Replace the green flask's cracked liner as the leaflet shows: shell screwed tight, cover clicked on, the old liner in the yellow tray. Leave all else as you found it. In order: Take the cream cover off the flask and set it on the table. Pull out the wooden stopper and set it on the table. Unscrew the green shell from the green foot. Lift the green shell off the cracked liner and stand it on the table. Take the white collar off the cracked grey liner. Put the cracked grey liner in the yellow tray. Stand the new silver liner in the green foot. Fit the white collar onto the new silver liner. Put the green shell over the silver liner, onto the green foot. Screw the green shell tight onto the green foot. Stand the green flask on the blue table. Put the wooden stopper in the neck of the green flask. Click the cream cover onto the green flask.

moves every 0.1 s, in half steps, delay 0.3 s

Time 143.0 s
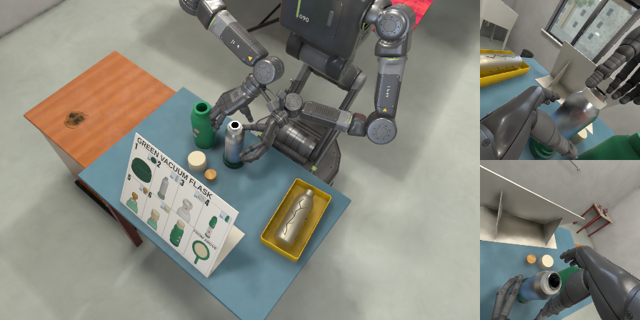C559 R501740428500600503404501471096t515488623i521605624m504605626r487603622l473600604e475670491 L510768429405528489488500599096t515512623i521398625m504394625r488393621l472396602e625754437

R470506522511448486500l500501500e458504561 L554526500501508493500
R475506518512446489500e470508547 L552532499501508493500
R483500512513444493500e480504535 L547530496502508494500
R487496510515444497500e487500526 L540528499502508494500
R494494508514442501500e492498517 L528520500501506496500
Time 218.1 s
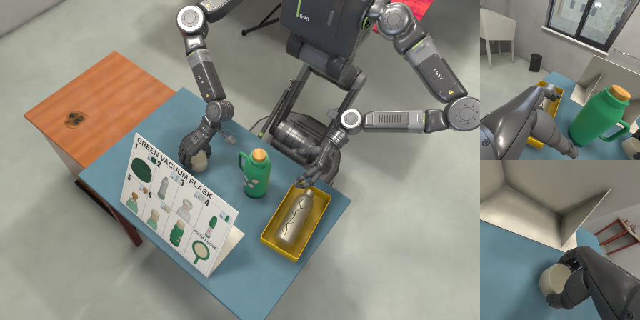C559 R470788422500600500415500447058t515507625i521580626m503580626r487578622l472580609e467710505 L552760400418557498498500600096t515513623i523396625m506394625r490460566l478460559e664710416

Rt504542487i499471494m500481496r500496500l500496500
R500494503r501493499
R500486503
R502472501i499472495r501494499
R502458501
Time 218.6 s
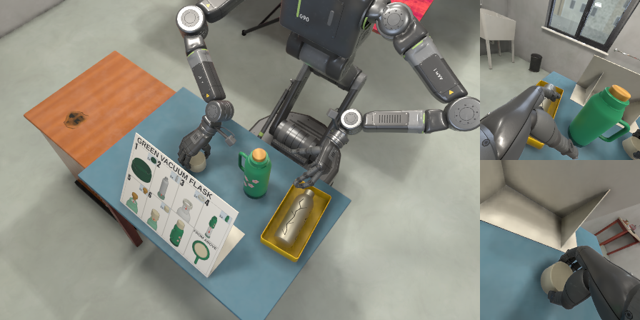C559 R470788422500600500415500447056t515513624i521583625m503584625r487578622l472579609e467710505 L552760400418557498498500600096t515513623i523396625m506394625r490460566l478460559e664710416

R510444498
R520432491t502544486m501484497r500495499
R537424483e503462477
R550416476e511456468
R560412474502500501500e519458461
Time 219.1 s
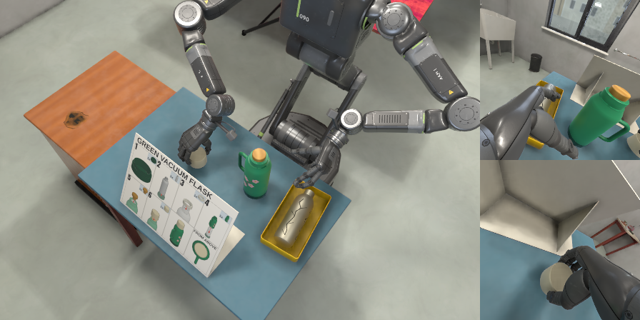C559 R472779421500600500415500448056t517512625i521582625m503583625r488575622l472577609e465706505 L552760400418557498498500600096t515513623i523396625m506394625r490460566l478460559e664710416

R564410472e525460456
R565410473502500501500e528458456
R564408475502498501500t501544487e530456457
R566406476503492503500e530454463
R566408479502488504500e532452464
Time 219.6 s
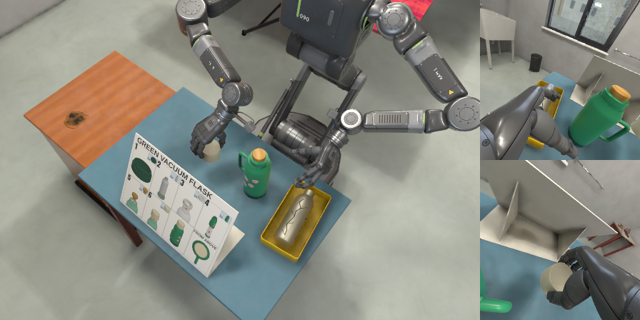C559 R485758415499600501415500448056t517512624i521582625m503583625r487575622l472577609e469696498 L552760400418557498498500600096t515513623i523396625m506394625r490460566l478460559e664709416

R565412480502488504500e533454465
R566420479502488501500e538456466
R567432474500488500500
R568444470498488499500
R566466469498490496500
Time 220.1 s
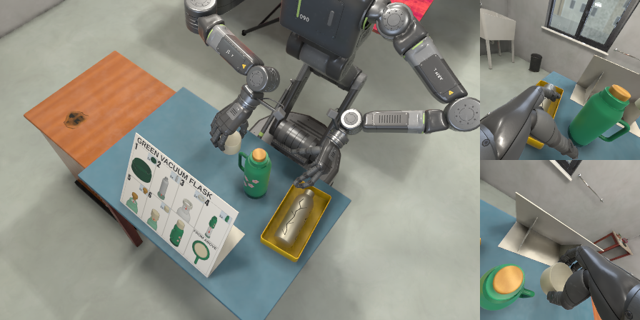C559 R502735409496600502419498441056t516512625i521582625m503583625r487575622l472577609e477685488 L552761400418557498498500600096t515513623i523396625m506394625r490460566l478460559e664710416

R559476468497492495500
R545490472497494495500t500544487
R529506483
R516518493
R506524499498500499500
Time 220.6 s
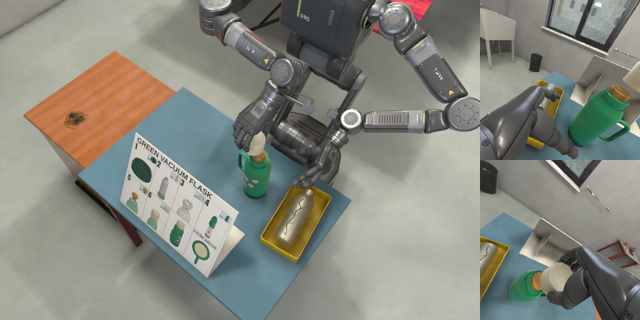C559 R519725401498600501425500434056t516512625i521582625m503583625r487575622l472577609e488679480 L552760400418557498498500600096t515513623i523396625m506394625r490460566l478460559e664709416

R500524503
R499520502
R500514503
R500508503
R500504503
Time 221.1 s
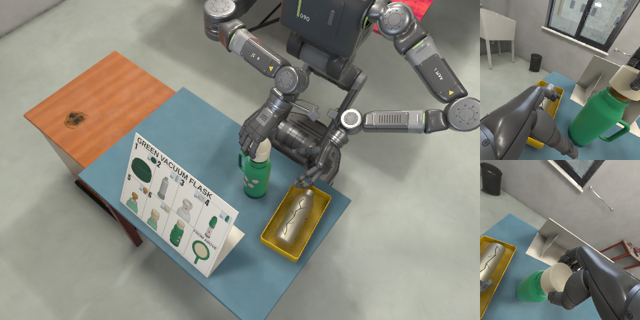C559 R522730399500600500425500434056t514512624i521582625m503583625r487576622l472577609e491682478 L552760400418557498498500600096t515513623i523396625m506394625r490460566l478460559e663710416

hold
Rt503544486i499474495
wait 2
R499500504e501494498
R499502504
R499506504
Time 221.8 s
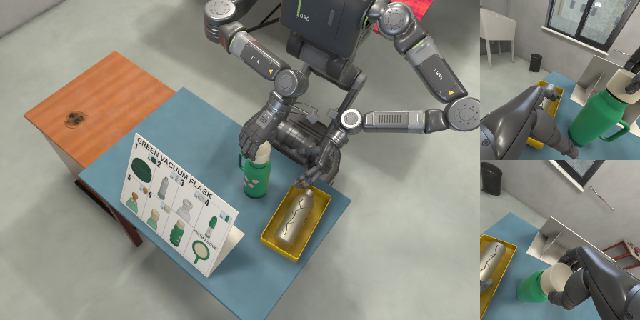C559 R522732398500600500425500434056t514512624i521582625m503583625r487576622l472577609e491684478 L552760400418557498498500600096t515513623i523396625m506394625r490460566l478460559e664709416

R500508503
R500514503
R500516503
R500518503
R500522503
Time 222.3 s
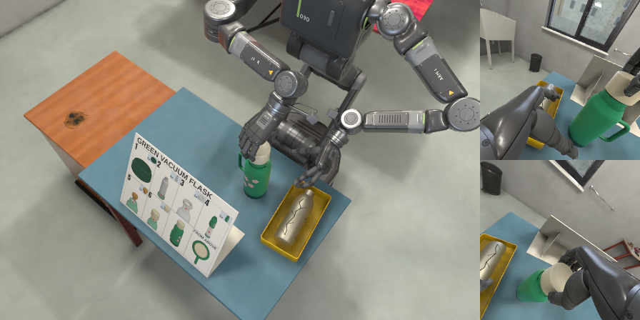C559 R522734399500600500425500434056t514512624i521582625m503583625r487576622l472577609e491684478 L552760400418557498498500600096t515513623i523396625m506394625r490460566l478460559e664710416

R499520502502500501500t505544487m501483496
R499508502
hold
hold
hold
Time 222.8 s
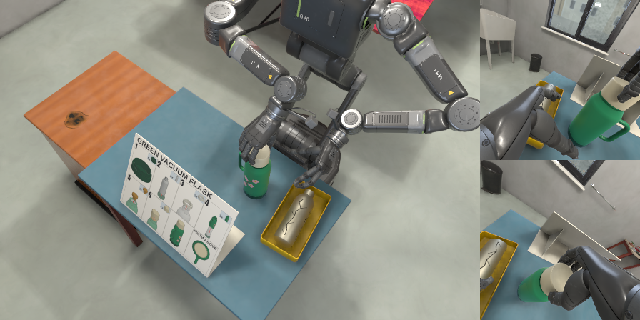C559 R522738398500600501425500434056t514512624i521582625m503583625r487576622l472577609e491686478 L552760400418557498498500600096t515513623i523396625m506394625r490460566l478460559e664710416

R500498503
hold
R500502503
R500506503
R500516503
R499528504
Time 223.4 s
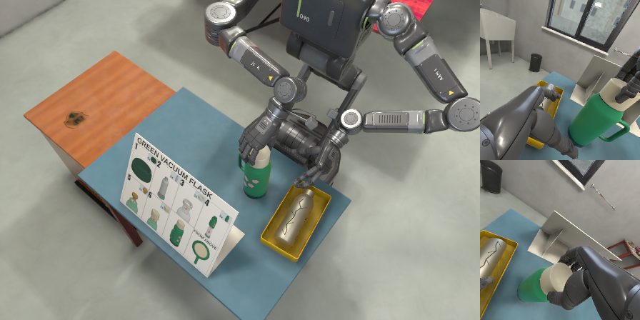C559 R522739398500600501425500434056t515512624i521582625m503583625r487575622l472577609e491686478 L552760400418557498498500600096t515513623i523396625m506394625r490460566l478460559e664710416

R499536504
R499540504m501485497r501494499
R499540502
R497536503
R497524503
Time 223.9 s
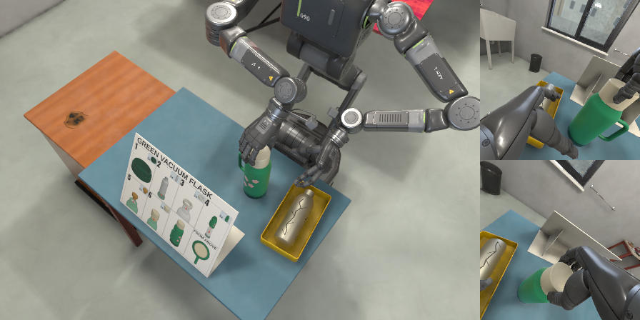C559 R522740398499600499425499434056t515512624i521582625m503582625r487575621l472577609e491687478 L552760401418557498498500600096t515513623i523396625m506394625r490460566l478460559e664710416

R497508503
R497498503e501490498
R499488504
R499486504
R500486503
hold
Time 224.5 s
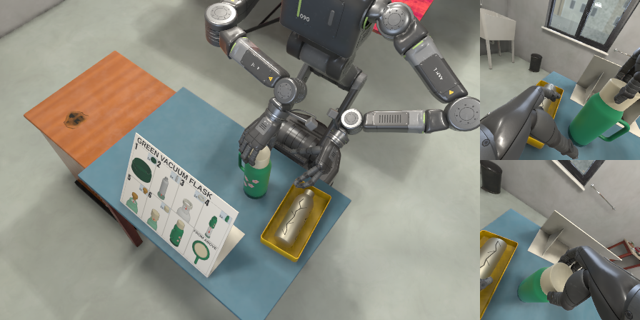C559 R522739398499600501425500434056t516511624i521582625m504582625r487575621l472577609e491687478 L552760400418557498498500600096t515513623i523396625m506394625r490460566l478460559e664710416

hold
hold
hold
hold
R499498504t502539490i499478496m501487498r501495499
